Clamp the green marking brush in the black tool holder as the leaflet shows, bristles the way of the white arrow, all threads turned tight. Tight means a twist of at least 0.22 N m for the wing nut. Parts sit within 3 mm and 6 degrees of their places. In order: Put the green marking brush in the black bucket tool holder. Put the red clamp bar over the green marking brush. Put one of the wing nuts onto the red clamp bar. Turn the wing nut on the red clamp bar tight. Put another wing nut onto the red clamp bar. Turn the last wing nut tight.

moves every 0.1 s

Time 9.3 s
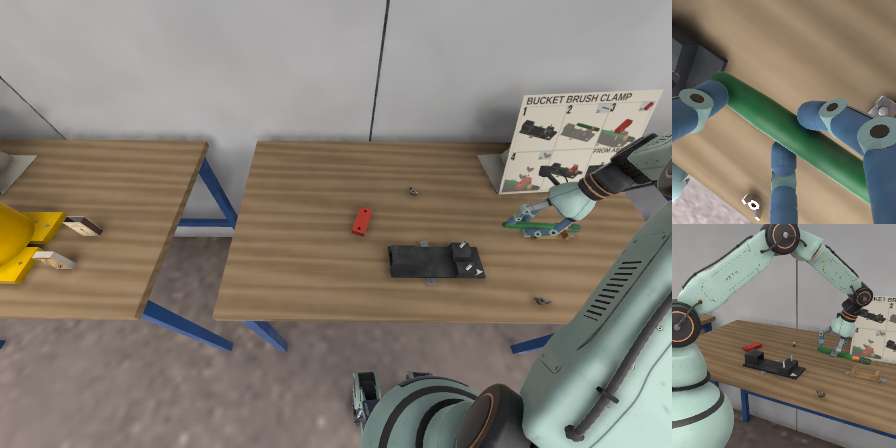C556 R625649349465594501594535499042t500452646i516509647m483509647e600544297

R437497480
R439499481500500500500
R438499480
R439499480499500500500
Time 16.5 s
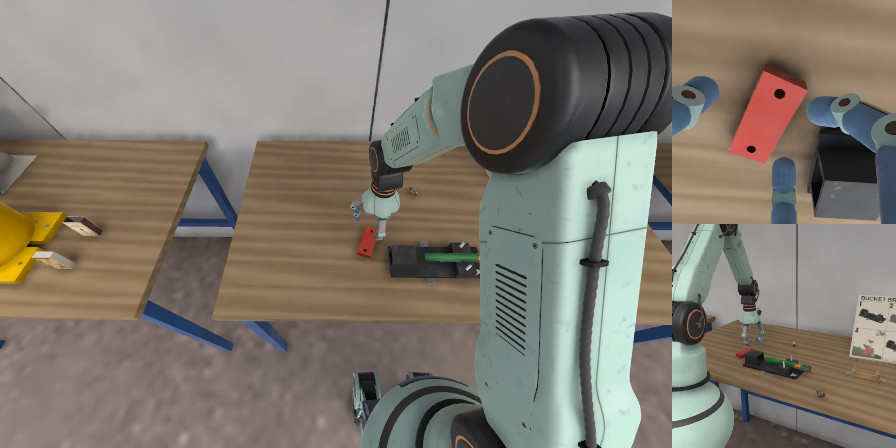C556 R527657355500600500591500458061t500446646i522513647m469518646e541529299

R501504496
R502509491
R502516487
R502521487
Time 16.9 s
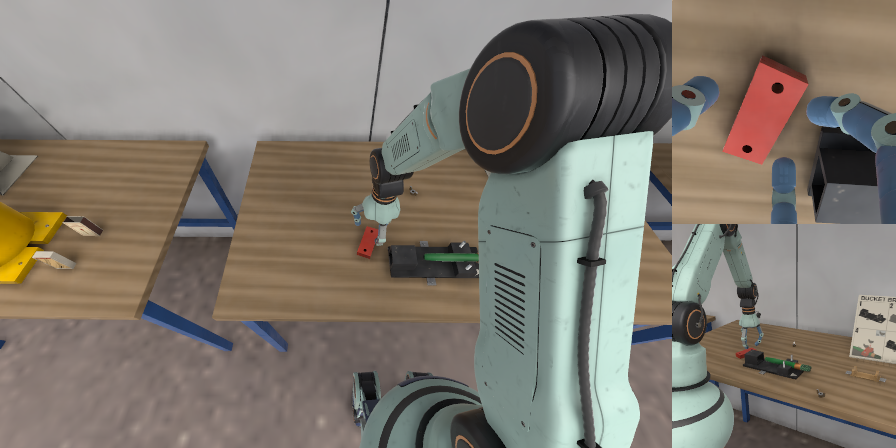C556 R528661352500600500591500458061t500446646i522513647m469518646e541530300

R502519492
R501515497
R500511499
R500508500
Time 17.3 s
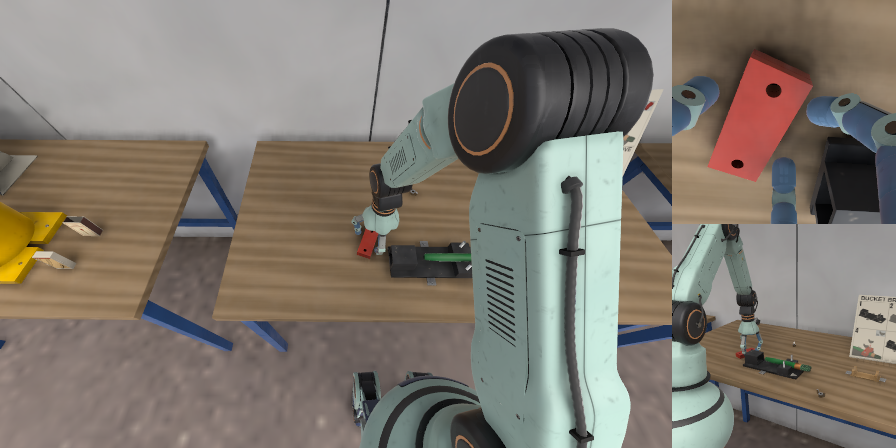C556 R528668349500600500591500458061t500446646i522513647m469518646e540533303

R500505500
hold
hold
Rt500511500
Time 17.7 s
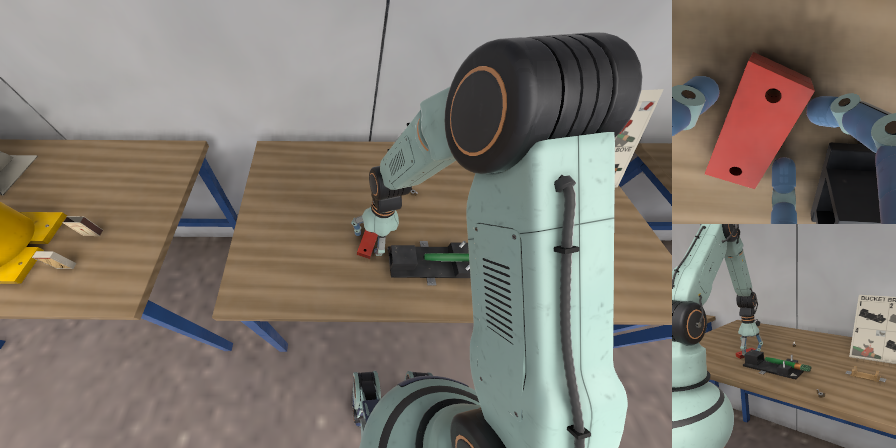C556 R528669349500600500591500458061t500446646i522513647m469518646e540533303

Rt500510501
Rt500507503
Rt500513499
Rt500515498
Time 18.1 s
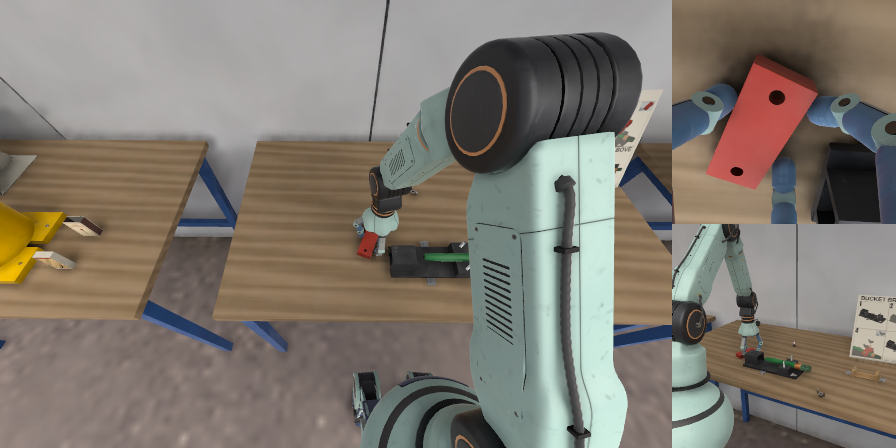C556 R528669349500600500591500458052t500461648i522513647m469518646e540533303

Rt500518496
Rt500516496
Rt500516496i501497499m500498500
Ri501493498m500495500
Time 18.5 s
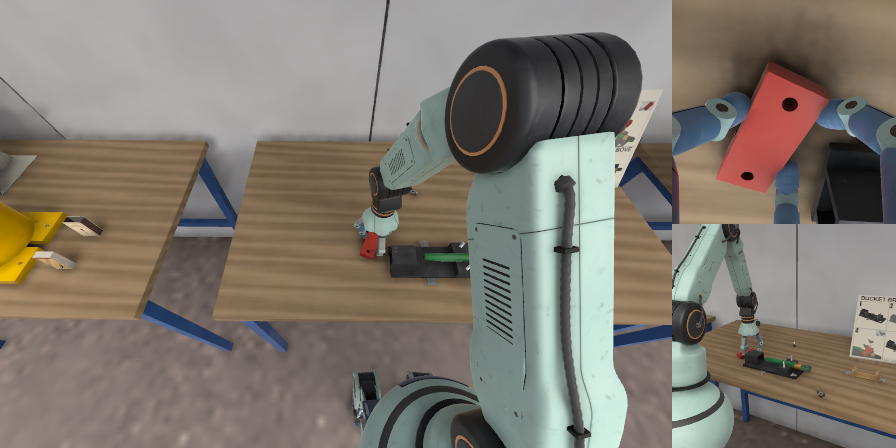C556 R528669349500600500591500458050t500468647i523518647m469521647e540533303

Ri499490498m501492500
Ri497489498m501490500
Rt500512496i496488498m503489499
R500499500
R500494500
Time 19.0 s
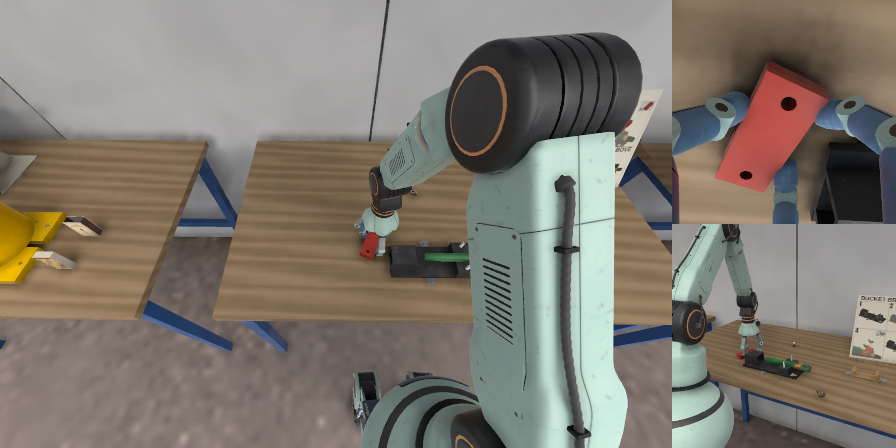C556 R528669349500600500591500458049t500467647i522517647m469519647e540533303

R500486500
R504474499500497500500
R509463498500495500500
R522458496500494500500
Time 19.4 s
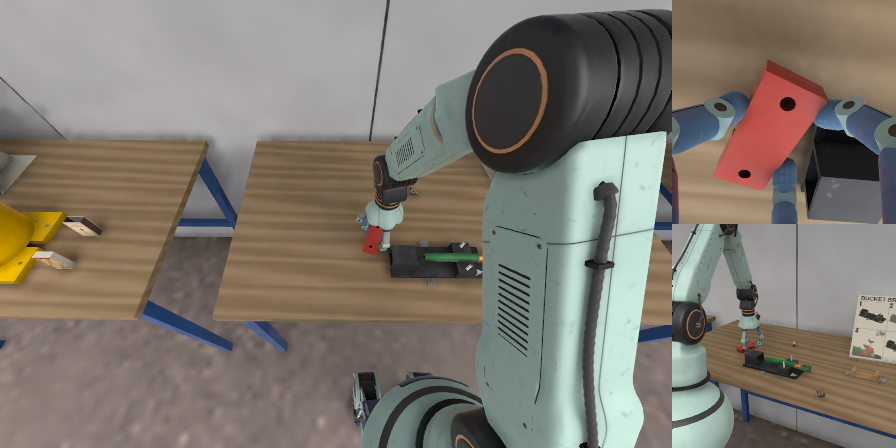C556 R530659349500600500592500461049t500466647i522516647m469519647e543527297

R534459493500493500500
R545468490499492500500
R553478488499492500500
R556489488499493500500
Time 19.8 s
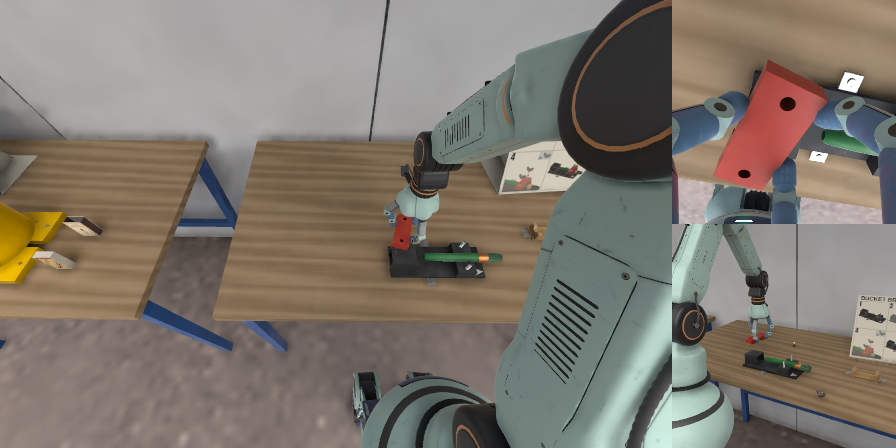C556 R549644345499600500596501472049t500466647i522516647m469519647e552518286

R556496488499493499500
R558499488500492499500
R558501488500492499500
R553503488499493499500
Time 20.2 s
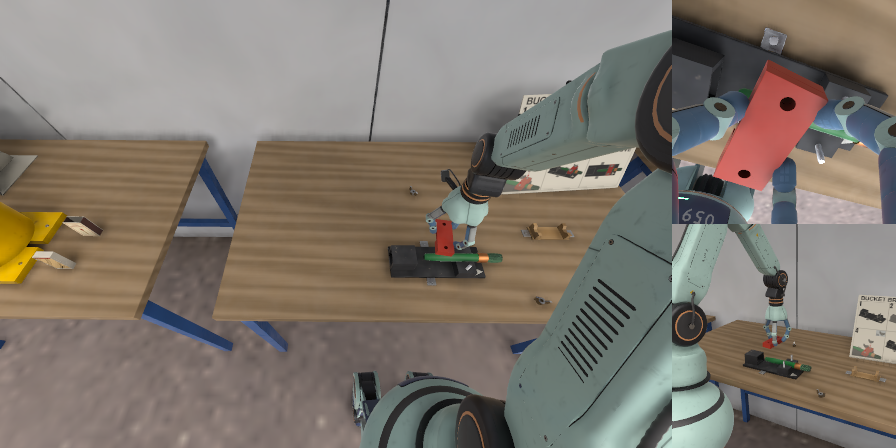C556 R574643340499600500599501483049t500466647i522516647m469519647e560516283

R548504489499494499500
R536506492500495499500
R522507495500496499500
R511505498
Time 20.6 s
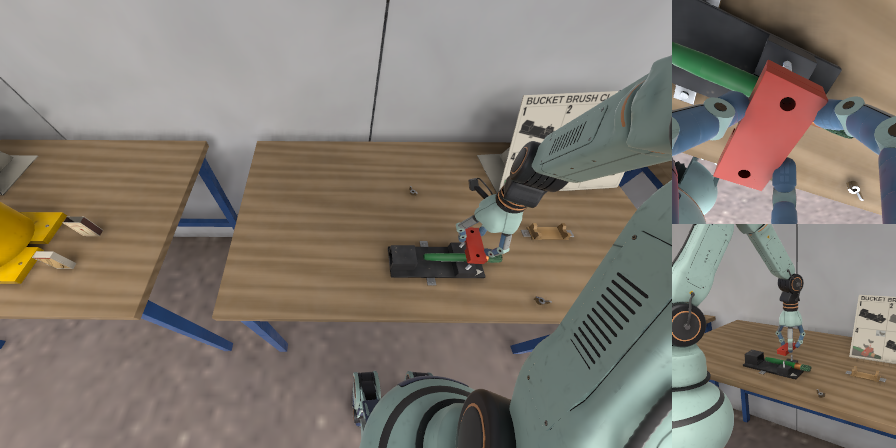C556 R590646336500600500600500491049t500466647i522516647m469519647e567518284

hold
hold
hold
R498504500499499499500
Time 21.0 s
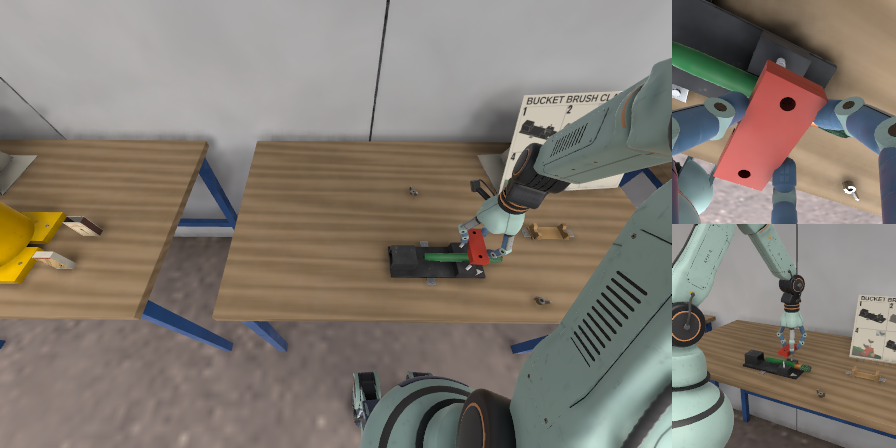C556 R591646336500600500600500491049t500466647i522516647m469519647e567518284

R496509500499498498500
R497511500500497498500
R498510500
R499508500499498499500
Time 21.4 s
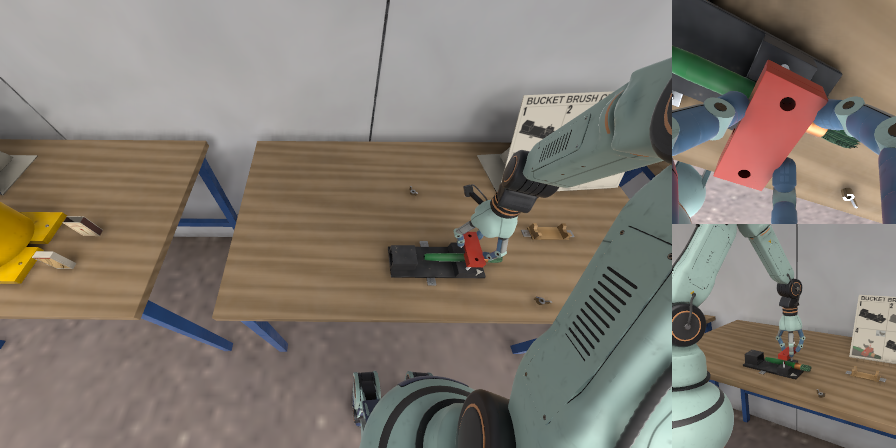C556 R590651336503600499600497495049t500466647i522516647m469519647e567520287

R500506500
R500504500
hold
hold
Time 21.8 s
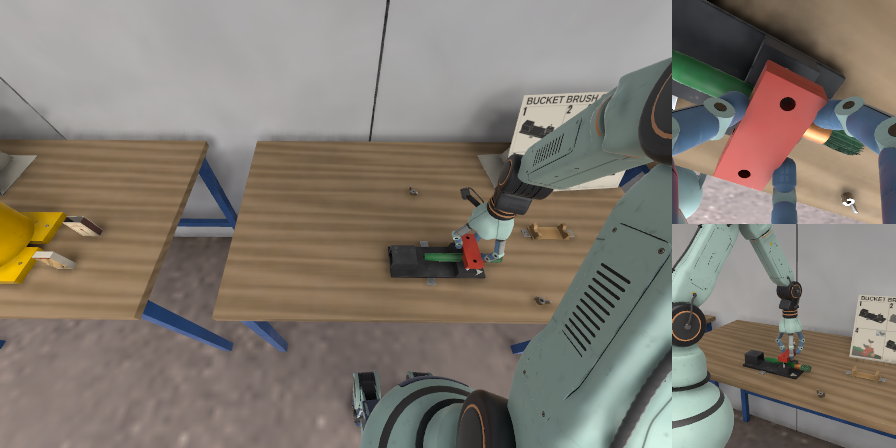C556 R590653336503600498600496496049t500466647i522516647m469518647e568521288

hold
R500501500
R499503500
R499504500
R500504500
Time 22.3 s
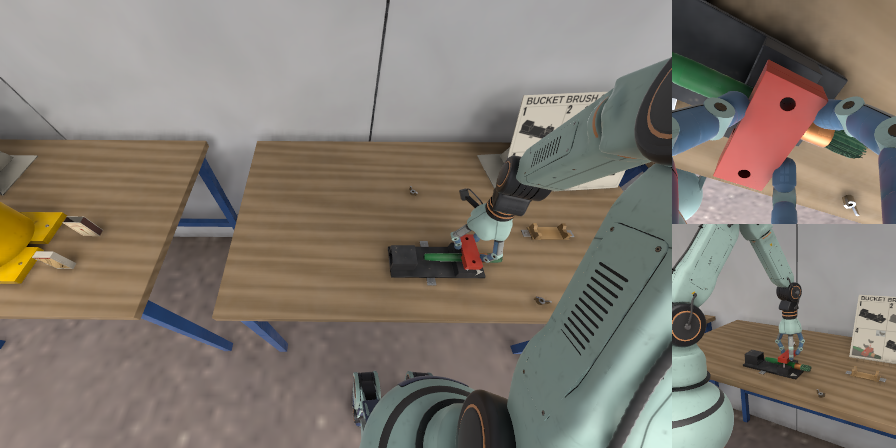C556 R590654336503600498600496496049t500466647i522516647m469518647e568522289

R500505500
R500505500
R500505500
R500505500
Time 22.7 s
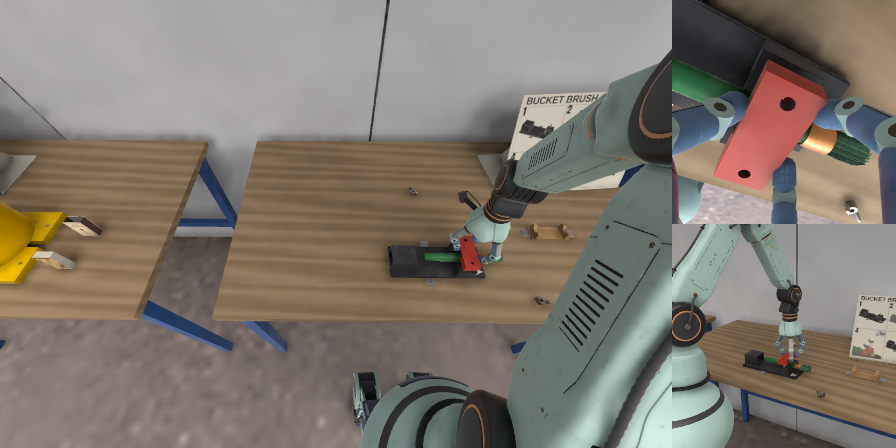C556 R590656336503600498600496496049t500466647i522516647m469519647e568523291

R500506500
R500505500
R500505500
R500505499
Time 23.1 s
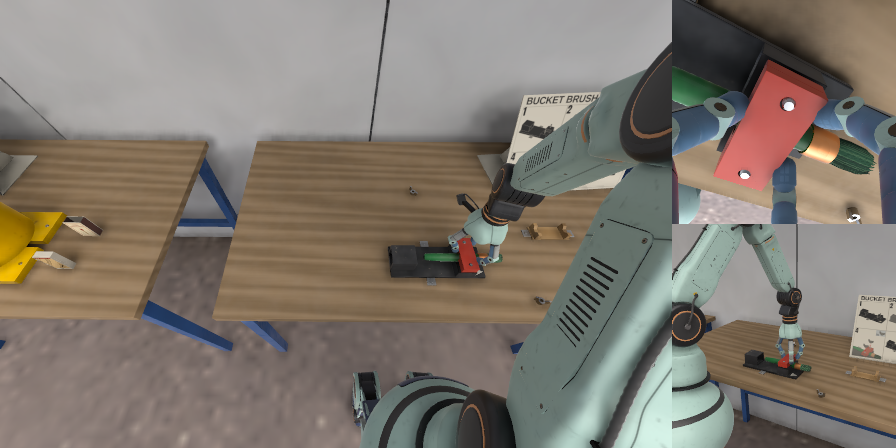C556 R590659336503600498600496496049t500466647i522516647m469519647e569524292

R500504500
hold
hold
hold
Rt500507498i500498500m500500499
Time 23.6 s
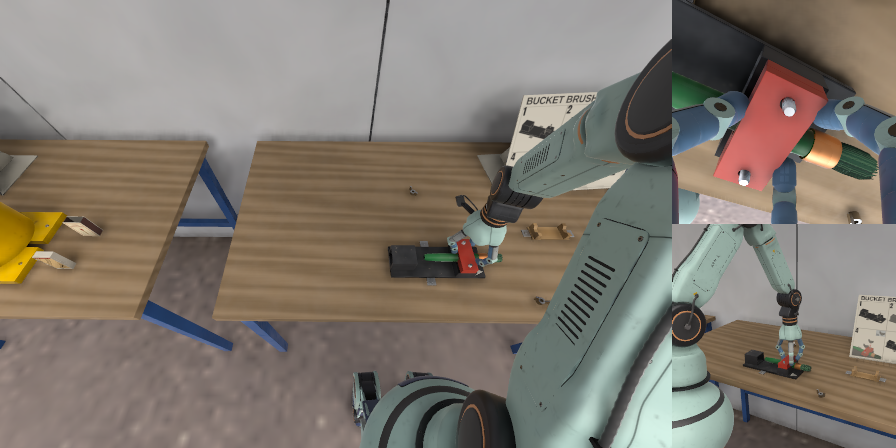C556 R590660337503600498600496496049t500466647i522516647m469519647e569525293

Rt500499500i499500500m501500500
Rt500498500i502501500m498501500
Rt500496500i504501500m496501500
Rt500493500i512505500m493502500
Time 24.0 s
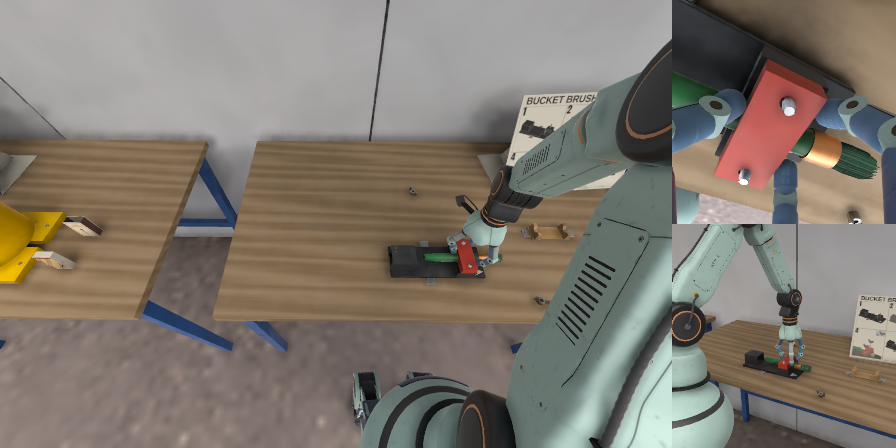C556 R590660337503600498600496496056t500463647i525518647m466521647e569525293

Rt500495499i512504499
Rt500498499i508502499m499500499
Rt500501500i503499500m502499500
R500496500
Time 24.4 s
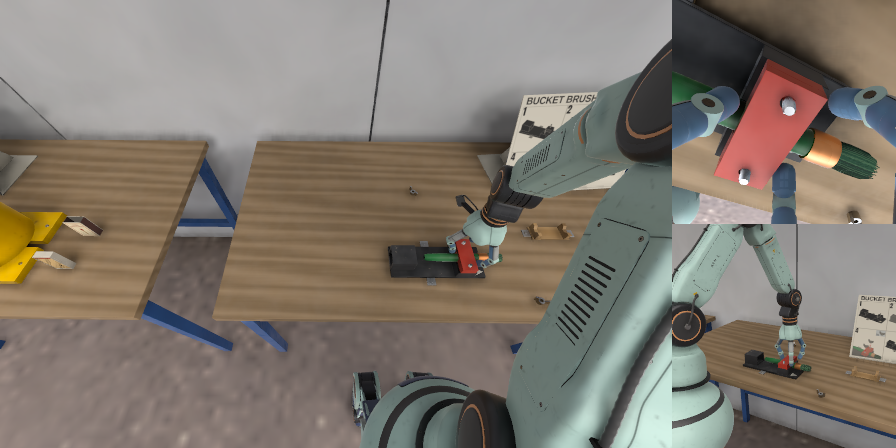C556 R590660336503600498600497496066t500460647i535521647m464521647e569525293

R500488499m502499500
R506479495500494500500
R516473488500484500500
R528476479500475501500
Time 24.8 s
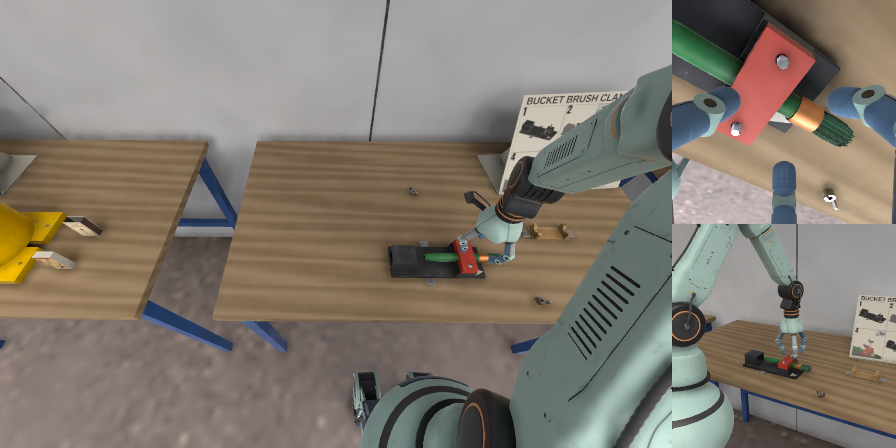C556 R595650333504600499599497513064t500460647i534520647m465520647e569520286

R538484471499470501500
R544492468499468501500
R546498467499467501500
R546502466499467501500
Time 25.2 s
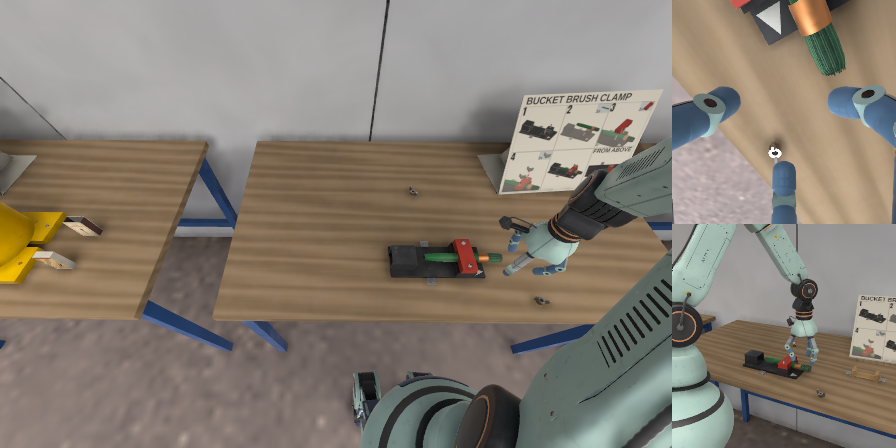C556 R614647319502600500582498558064t500460647i534520647m465520647e575517278

R546506466499467501500
R543513468499468500500
R536521473499470500500
R526524481499475500500
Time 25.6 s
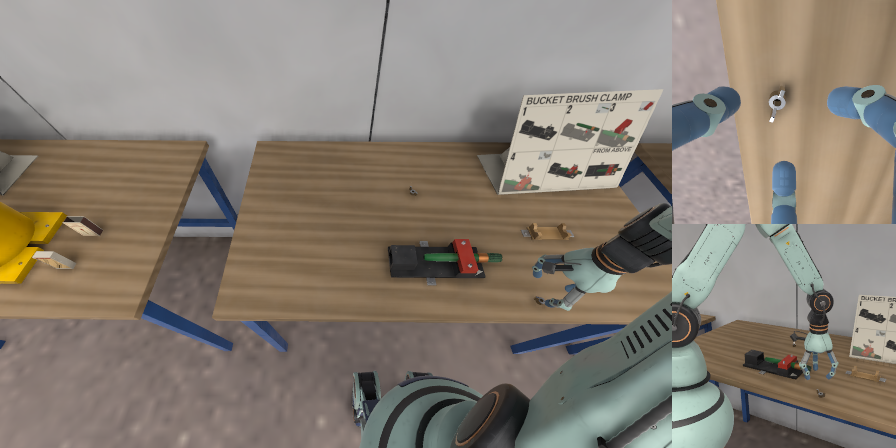C556 R631654306500600500547500588064t500460647i534520647m465520647e587520277

R514523491500483500500
R505516497500490500500
R500507499
hold
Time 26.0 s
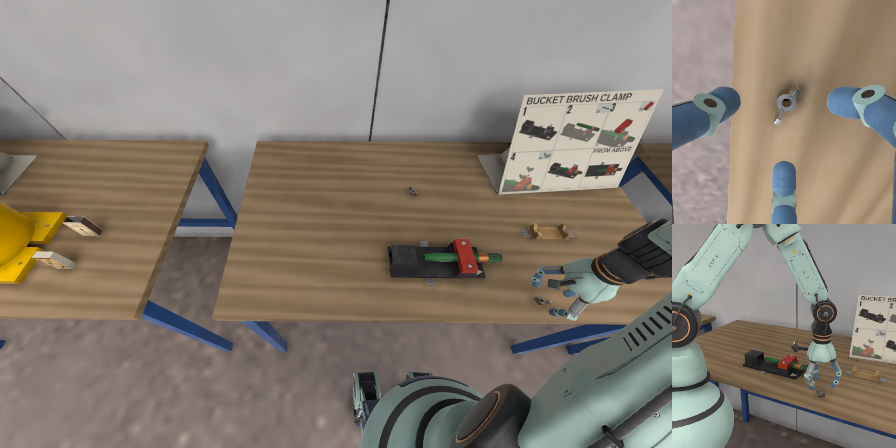C556 R634659304500600500535500593064t500460647i534520647m465520647e593524279

hold
hold
R502508503500499500500t500512500i489494500m511494500
R504516504
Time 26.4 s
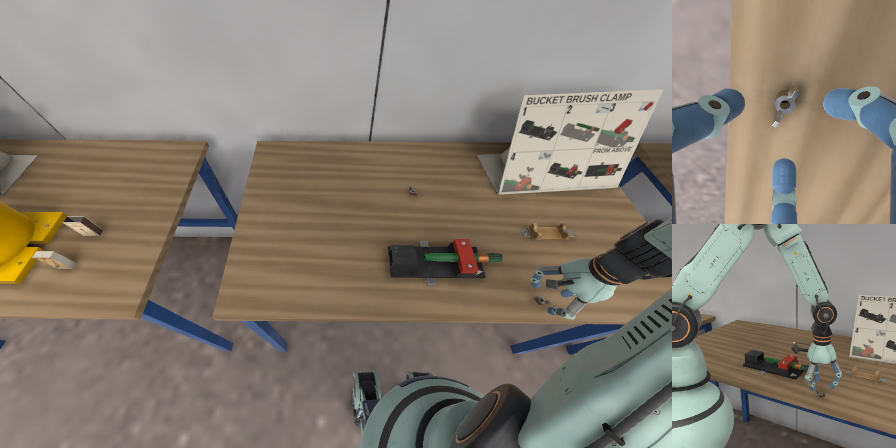C556 R634662305500600500535500594052t500466647i530517647m470518647e593525280

R503521503499499499500t500512500i489494500m511493500
R501521502t500504498i495497498m505497498
R500516501t500503500i497498500m503498500
R500511500t500504499i495497498m505497498
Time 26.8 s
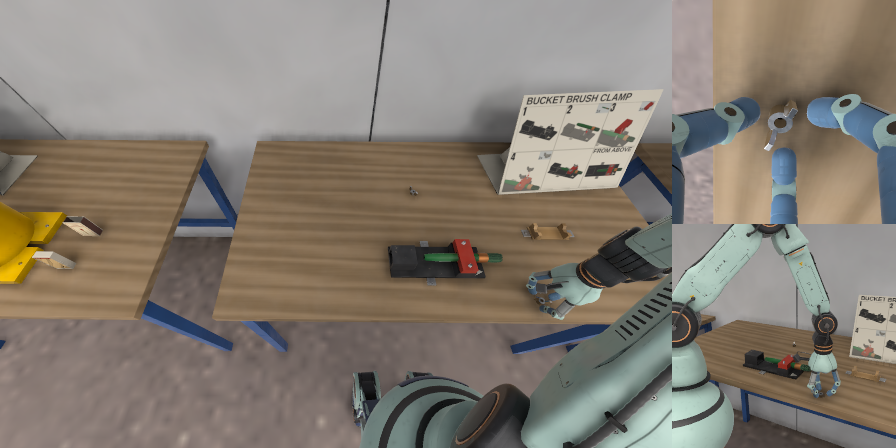C556 R635669306501600499534500594035t500474646i522513646m478513646e598530284

R500506499t500501501i500499501m501499501
R500502500t500503499i496497499m504498499
Rt500499501i502501501m498501501
R500500500t500499500
Rt500504501i497498501m503498501
R500501500t500505500i496498500
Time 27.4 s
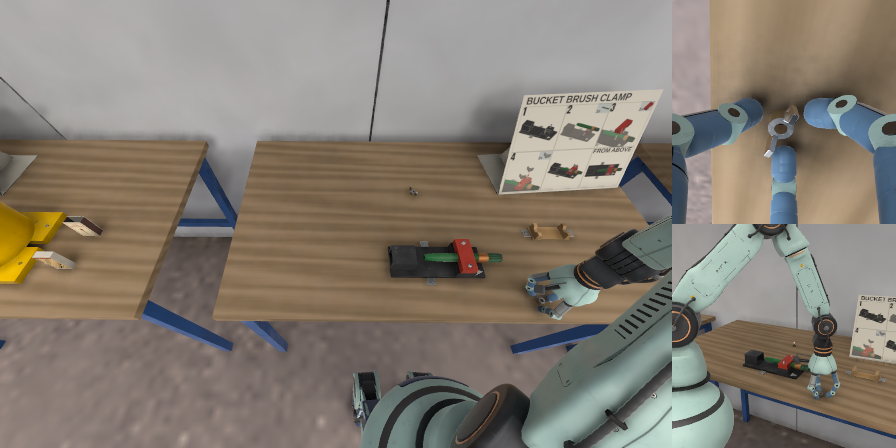C556 R635670306501600499534500594031t500476647i520512647m479512647e598531285

Rt500505500m505497500
Rt500506500i495497500m505497500
Rt500505500m505497500
Rt500505500i496498500m505497500
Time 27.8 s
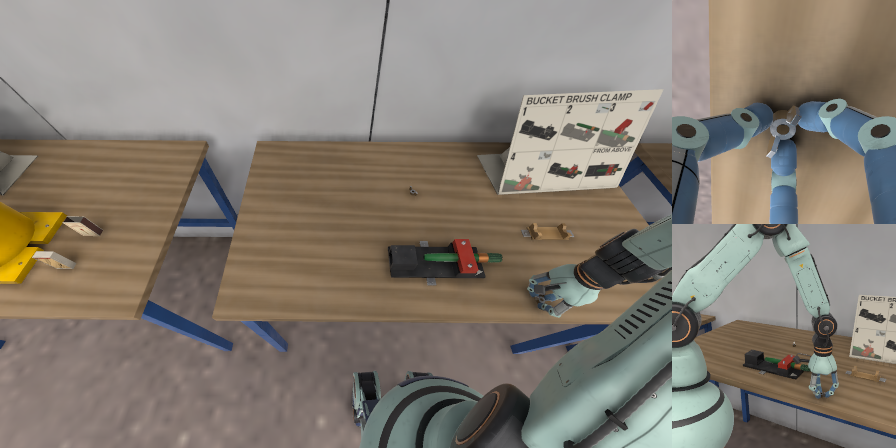C556 R635670306501600500534500594018t500484647i515509647m485509647e598531285

Rt500501500i495497500m505497500
Rm501500499
Ri495497499m500500499
Ri494496499
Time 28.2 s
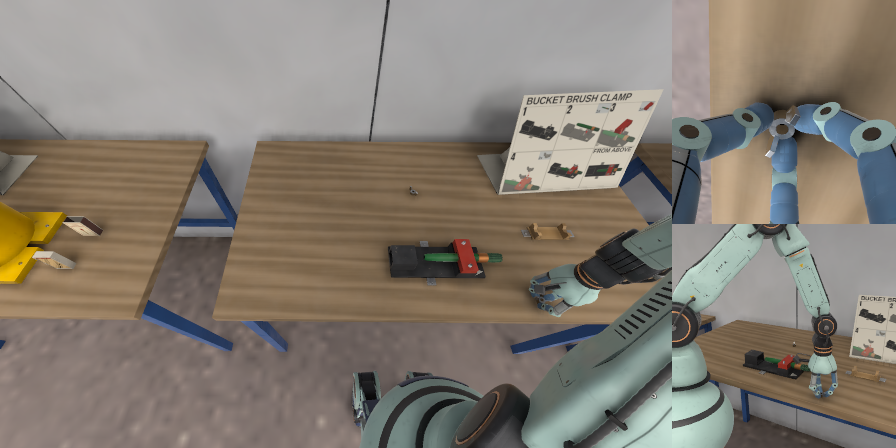C556 R635670306501600500534500594015t500483648i512508647m487508647e598531285

Rt500503499i498498499m502499499
Rt500506497i495497497m507495496
Rt500510496i492495495m512492494
Rt500512494i489493493m514491492
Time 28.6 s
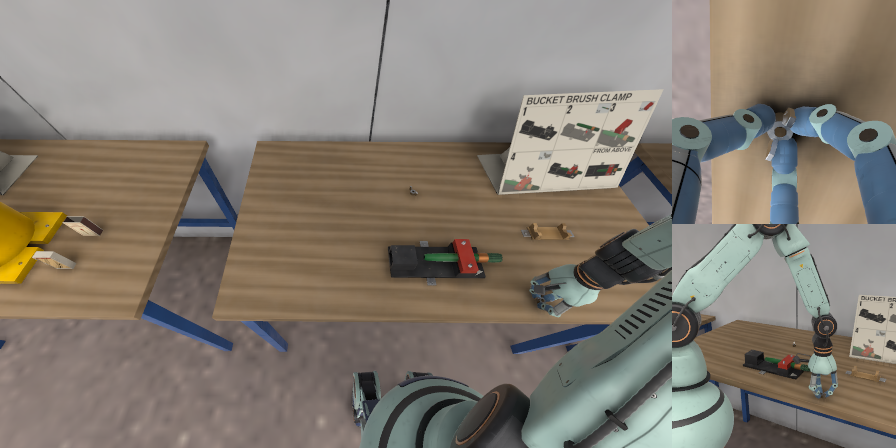C556 R635671306501600499534500594012t500485647i510506646m487508646e598531285

Rt500511495
hold
Rm512491493
R500500500500499500500
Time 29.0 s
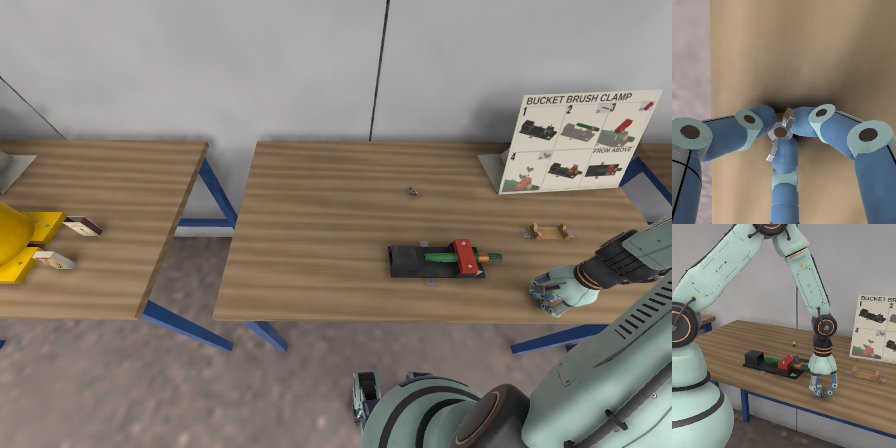C556 R635671306501600499534500594011t500485646i510506646m488508646e598531285

R500494500500495500500
R500487501501489500500
R496479501500477500500
R492473502500466500500i489495494
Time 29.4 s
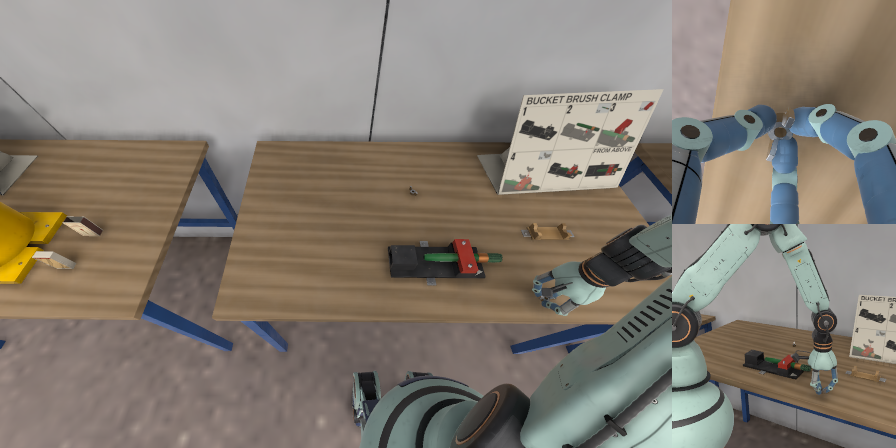C556 R634665306501600500515500599011t500485647i510506646m488508646e595528282

R488472505500461501500
R483476507500461501500
R479480508500461500500
R477483509500461500500
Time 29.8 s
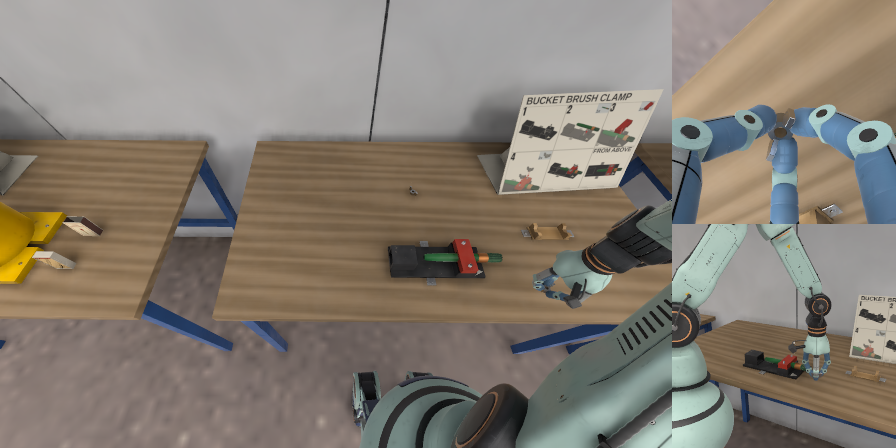C556 R627654309501600501457500590011t500485646i510506646m488508646e586520278

R474487510499461500500
R473490511499461500500
R473492511500461501500
R472494511500461501500
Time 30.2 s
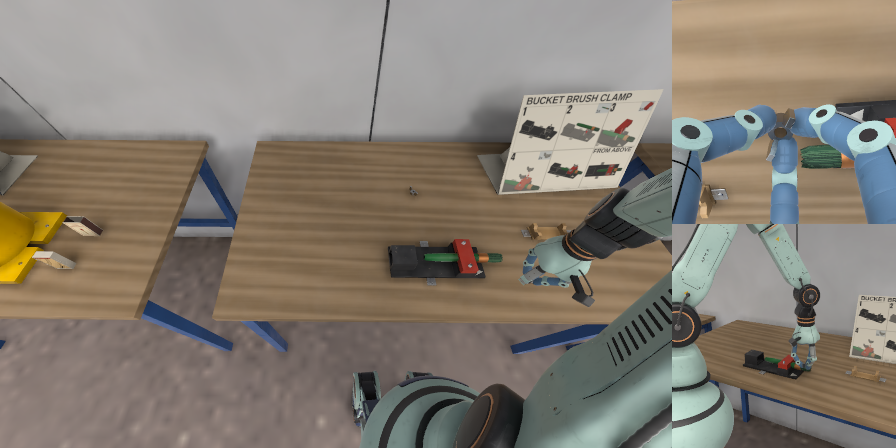C556 R615649313501600500414501551011t500485646i510506646m488508646e578517277

R471496512500460501500
R471497512500461501500i489496494m512490493
R472498512500461501500
R472498511500461500500
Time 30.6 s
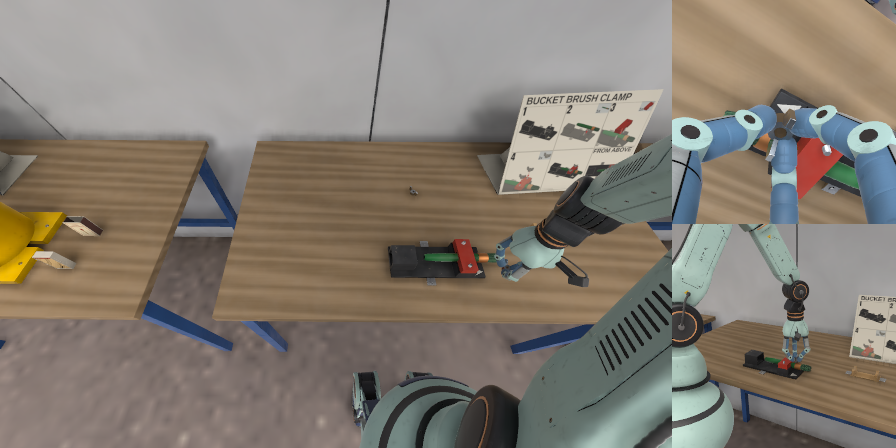C556 R603648319500600500400500493011t500486646i509507646m487507646e571515277

R472499511500461500500
R472500511500462501500
R476500510500467501500t499510495i491495495
R480500508501473501500
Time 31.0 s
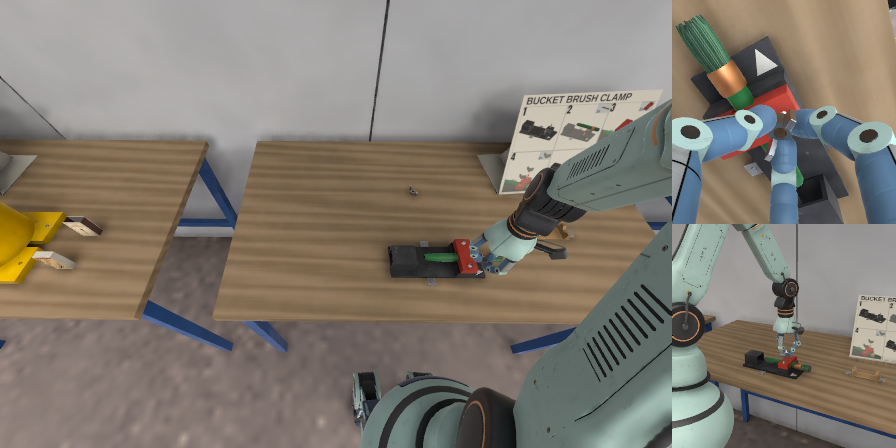C556 R591648323500600500419500441011t500486646i509507646m487507647e566514278

R488500504501484501500
hold
hold
hold
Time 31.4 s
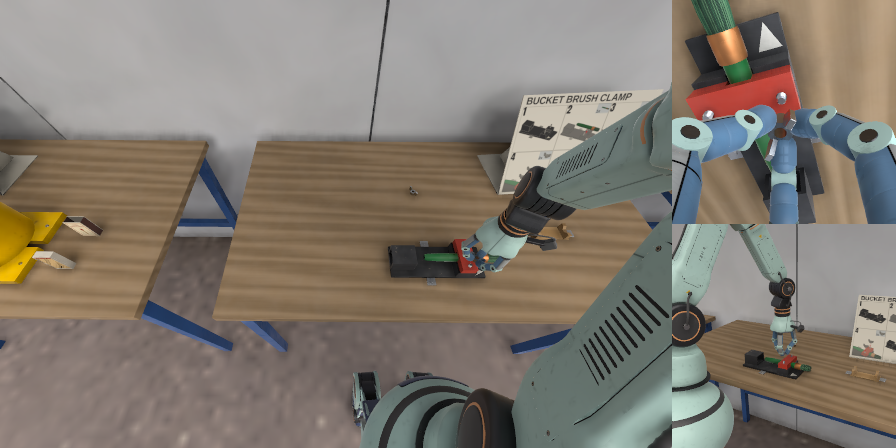C556 R588648324500600501429500430011t500486646i509507646m487507647e565514278

R501507500
R502513500501501501500
R502514499
R501513499501500500500
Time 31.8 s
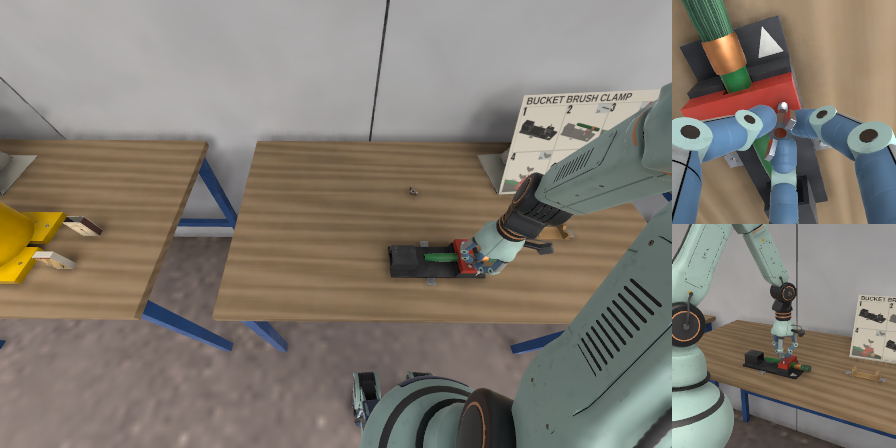C556 R588652324499600502428500431011t500486646i509507646m487507647e567516281

R499511499
R499508500t499510495i492495496m514491492
hold
hold
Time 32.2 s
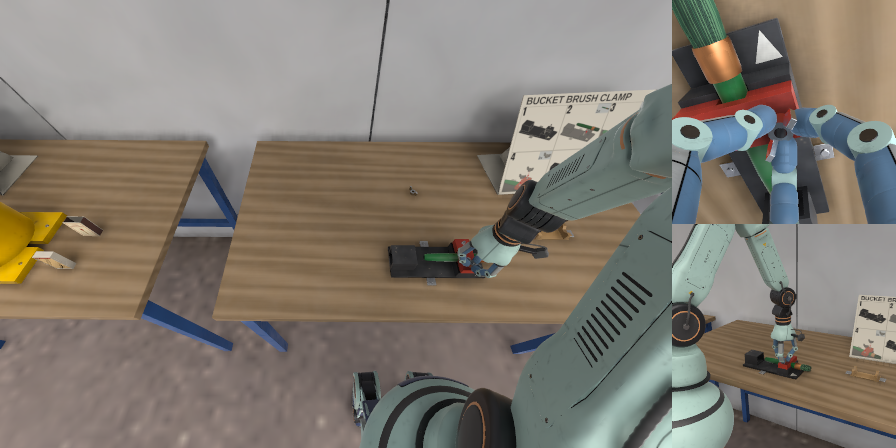C556 R588655324499600502428501430011t500486646i510506646m488508646e568518283

R500501500
hold
R500501500500504500500
R499501500500523500500
R499501500500544500500
